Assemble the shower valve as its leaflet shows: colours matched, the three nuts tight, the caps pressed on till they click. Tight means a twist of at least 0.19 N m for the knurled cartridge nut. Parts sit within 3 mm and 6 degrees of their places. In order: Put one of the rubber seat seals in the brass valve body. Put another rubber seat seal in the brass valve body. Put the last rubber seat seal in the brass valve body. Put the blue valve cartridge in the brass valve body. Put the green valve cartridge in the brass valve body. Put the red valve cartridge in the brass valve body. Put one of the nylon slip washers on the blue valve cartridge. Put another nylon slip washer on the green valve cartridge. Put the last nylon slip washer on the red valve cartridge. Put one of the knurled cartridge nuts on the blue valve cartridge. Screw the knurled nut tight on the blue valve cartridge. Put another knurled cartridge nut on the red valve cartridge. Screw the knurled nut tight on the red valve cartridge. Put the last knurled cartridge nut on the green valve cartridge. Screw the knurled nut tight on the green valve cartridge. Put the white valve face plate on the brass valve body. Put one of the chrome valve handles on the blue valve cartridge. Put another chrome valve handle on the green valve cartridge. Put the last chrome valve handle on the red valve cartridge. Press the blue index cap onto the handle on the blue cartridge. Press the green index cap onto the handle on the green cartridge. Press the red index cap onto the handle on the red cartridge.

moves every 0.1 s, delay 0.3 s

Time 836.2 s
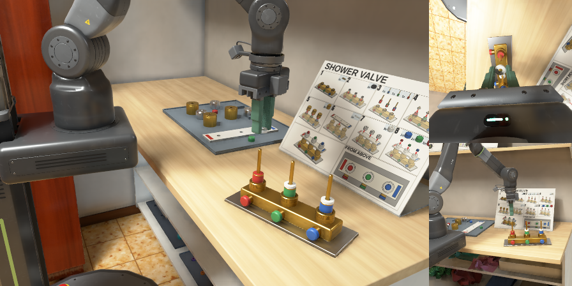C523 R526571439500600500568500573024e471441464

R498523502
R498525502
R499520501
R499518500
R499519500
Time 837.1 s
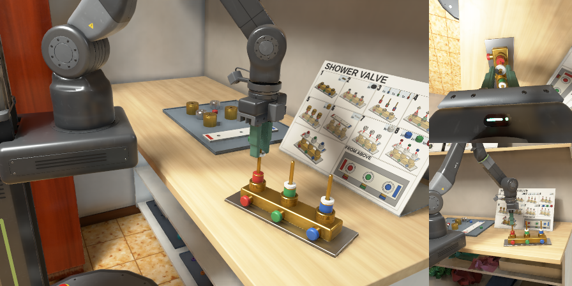C523 R525588439500600500568500573024e484450463

R499508500
hold
hold
R499500500500500500514
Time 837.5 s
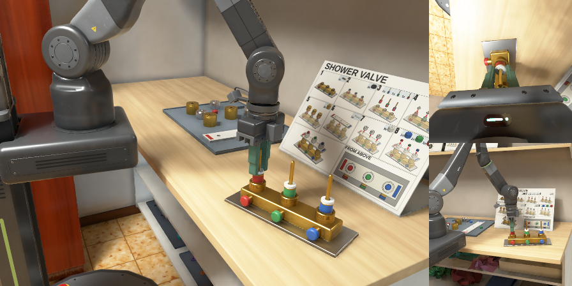C523 R525596439500600500568500573024e490455462

R499499500500500500513
hold
hold
R499499501
hold
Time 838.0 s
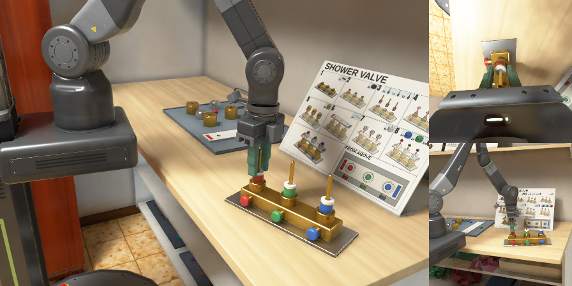C523 R525596439500600500568500573037e490455461

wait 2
R499495500
R498490502
R494486510
R490486522500500500523
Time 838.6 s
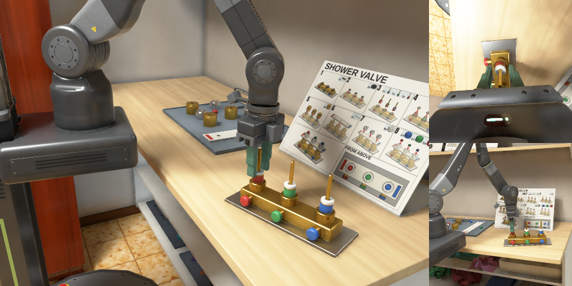C523 R526596439500600500568500573037e489454462

R486490536
R483496546
R482499551500501500500
R482501552
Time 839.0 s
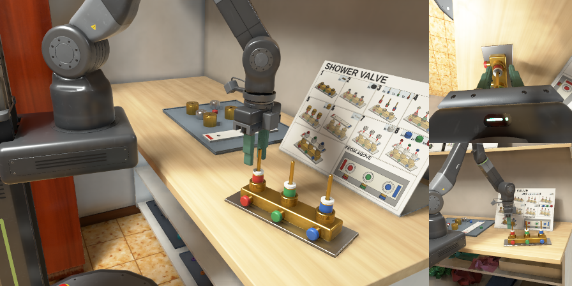C523 R522590448500600500568500573043e484450468

R484501552
R484502552
R485503552
R485503552
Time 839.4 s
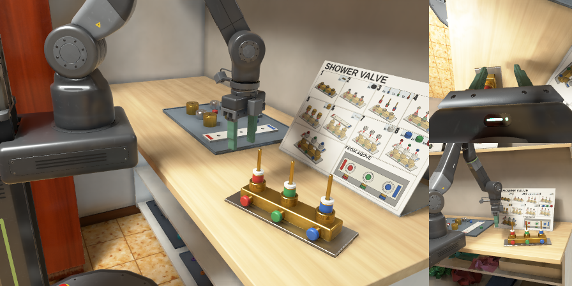C523 R515591473500600499569500572060e480447482

R485503552
R486503552501501500500
R487504552
R487504553
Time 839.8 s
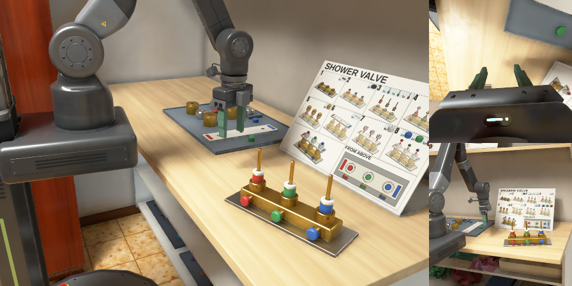C523 R510592496500600499569500572060e476447497

R487504553
R487504552
R487504552
R487504552501499500500
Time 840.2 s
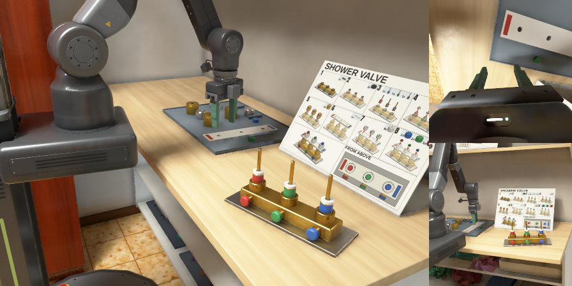C523 R505594519500600499570500572060e471449512

R488504553
R488505552501499501500
R488505552
R487505549501499500500
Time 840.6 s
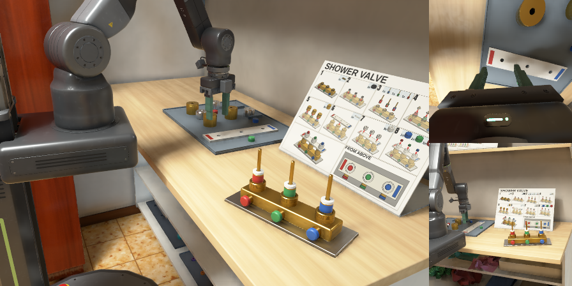C523 R501596539501600499569500572060e465453525

R489506540
R492507528500499500500
R496504514
R498500504501499500500
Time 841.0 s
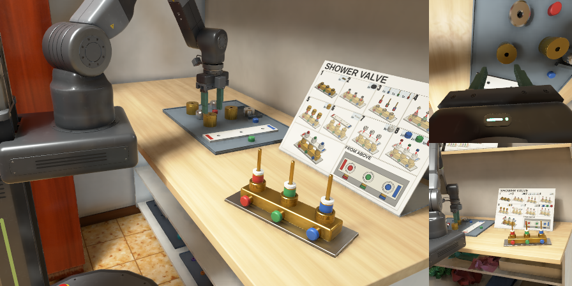C523 R496599561500600500568500573060e460458536

hold
R500499498
hold
hold
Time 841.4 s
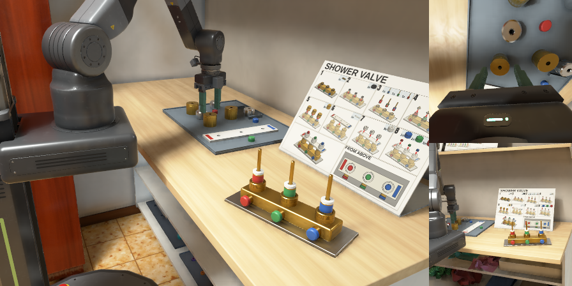C523 R495600564500600500567500574060e460459538

R500499498
R500499497
hold
hold
hold
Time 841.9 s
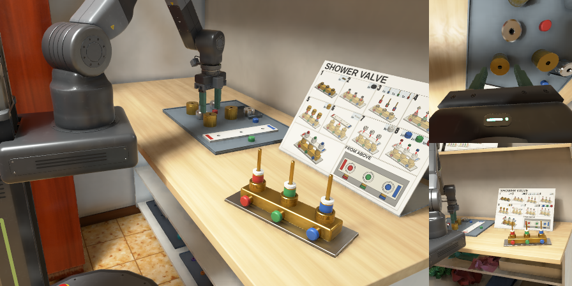C523 R496600564500600500567500574060e460459538

R499510499
R499520498
R500522499
R500518499
R499511499
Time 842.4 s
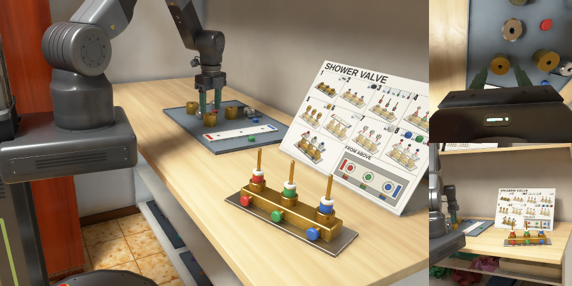C523 R495604563500600500567500574060e461462540

hold
hold
R500499499500500500479
hold
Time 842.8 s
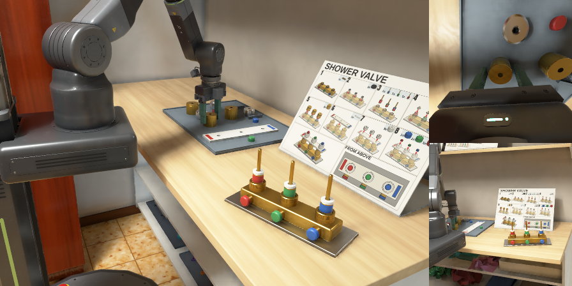C523 R495610563500600500567500574060e463466543

hold
hold
hold
hold
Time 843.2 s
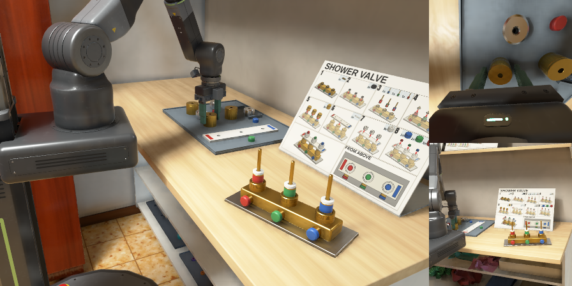C523 R496610563500600500567500574060e463466543

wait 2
R501488494
R504477487
R510473472
R516476460
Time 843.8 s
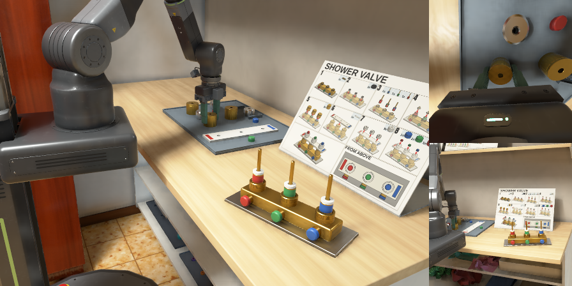C523 R496608563500600500567500574048e463465542

R520480454
R520483453
R520485452
R519486451
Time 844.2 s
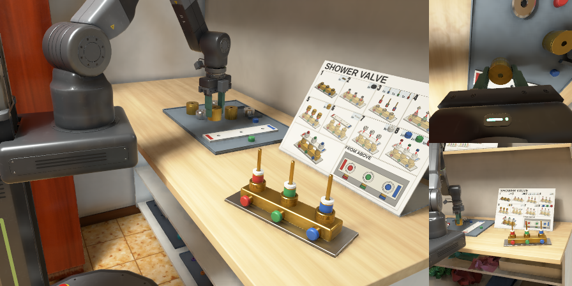C523 R503597545500600501567500574048e465456529

R519487451
R520488452
R520488452
R520488451499501500500
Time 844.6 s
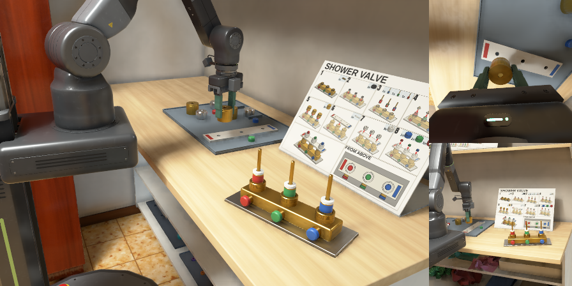C523 R510592527500600501567500574048e470450516

R520488451
R521489452
R521489452
R520489451
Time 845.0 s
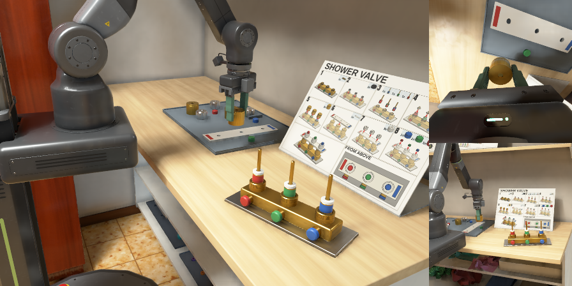C523 R519587503500600500568500573048e474447502

R520489451
R521489452
R521489452
R520490452
